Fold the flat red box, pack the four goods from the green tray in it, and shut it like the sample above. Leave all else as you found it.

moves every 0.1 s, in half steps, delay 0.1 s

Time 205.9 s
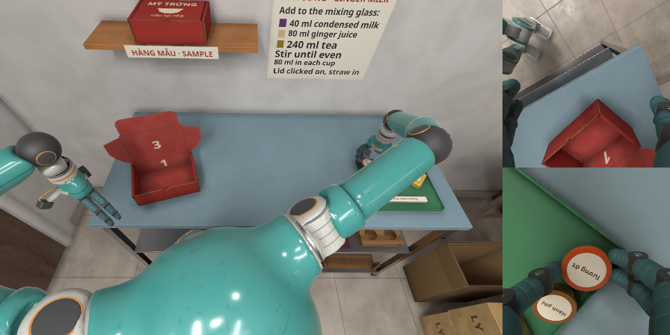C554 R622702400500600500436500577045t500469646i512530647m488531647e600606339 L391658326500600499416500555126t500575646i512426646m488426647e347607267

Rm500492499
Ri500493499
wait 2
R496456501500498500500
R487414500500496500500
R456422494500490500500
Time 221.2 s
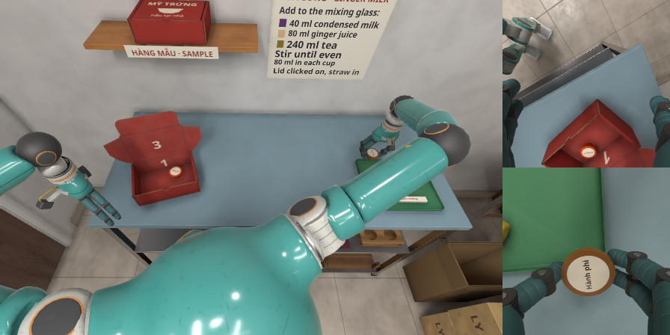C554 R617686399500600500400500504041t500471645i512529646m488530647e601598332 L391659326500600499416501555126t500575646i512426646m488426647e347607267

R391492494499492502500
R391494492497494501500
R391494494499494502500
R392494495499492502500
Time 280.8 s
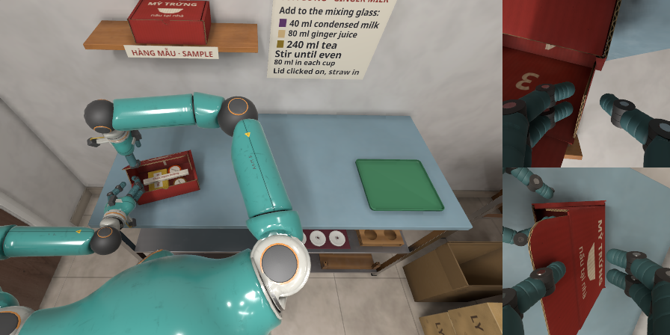C554 R411653368489594532471466589041t500470645i512528647m488529646e491599352 L397680357487530595403518481033t500527645i512477646m488475647e335641288

L457498482480494472500t500526500i500471500m500471500e460450449
L458500488480492472500t500528500i500475500m500476500
L467500491482492477500t500520500i500478500m500479500e472494445
L471500493485494481500m500486500e475524435
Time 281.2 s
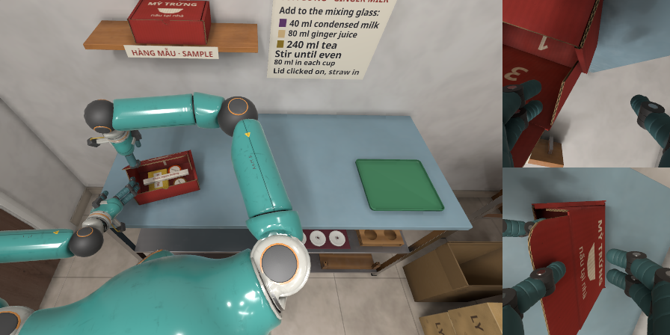C554 R411653368489594532471466589041t500470645i512528647m488529646e491599352 L390679351489543590408529475099t500559646i512443647m488443647e328633279

L467502491486494479500t500505499m500492499e477508440
L466500495480492472500e480472451
L466500500475490467500t500501500e485450462
L471500505474488464500t500501500
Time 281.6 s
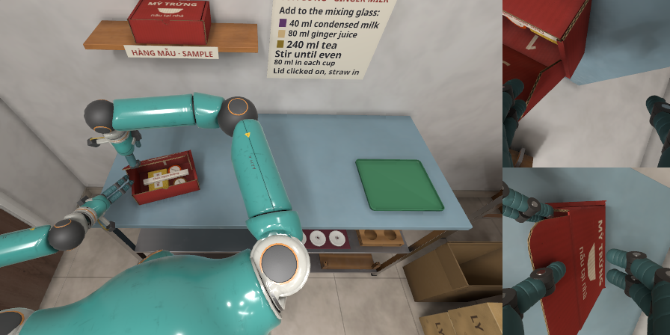C554 R411653368490594532471466589041t500470645i512528647m488529646e491599352 L383680349493556583416542465125t500571645i512429647m488429647e323633266

L474504508472488462500
L480502510472490462500
L482502511472490464500
L483502513474488464500
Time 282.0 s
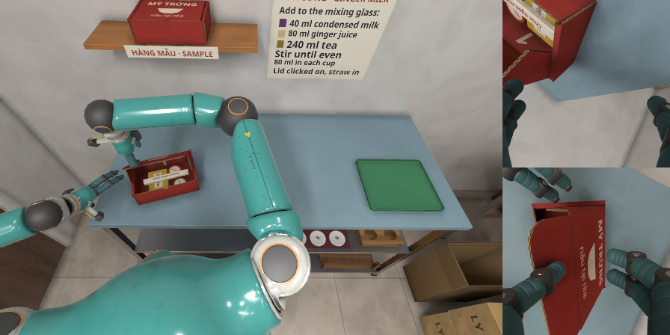C554 R411653368490594532471466589041t500470645i512528647m488529646e491599352 L378680351505571570434555449126t500572645i512429647m488429646e322623261

Rt500499501 L487504515472488464500
L488504517472490464500
L488506517474490462500
L489506515474488462500
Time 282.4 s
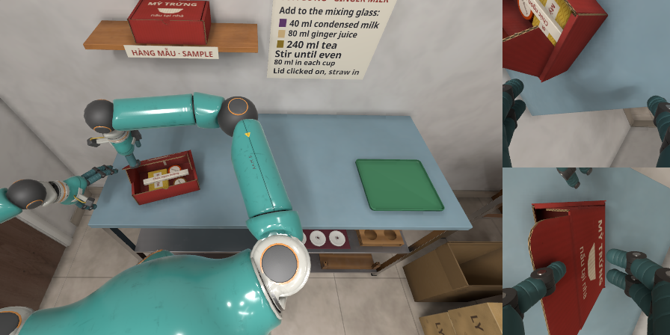C554 R411652368489594532471466589041t500470646i512528647m488529646e491599352 L375681354521581555455558432126t500572645i512429647m488429646e322620261

L491506516472488462500
L493506517472490464500
L494506517472490464500
L498506518472490462500
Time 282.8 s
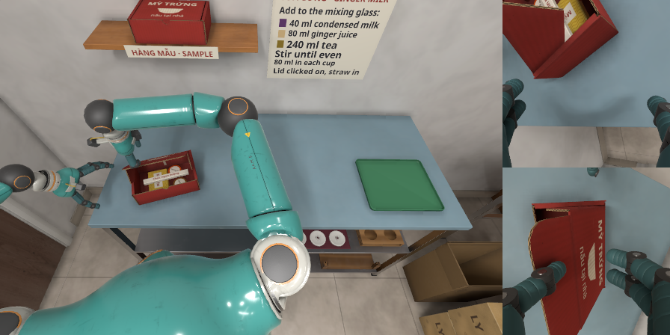C554 R411652368489594532471466589041t500471646i512528647m488529646e491599352 L373682357540582542478553418126t500572645i512429647m488429646e323623265

L498506518474490462500
L500506519474488464500
L502508520472488464500
L506510521472488462500e518532535
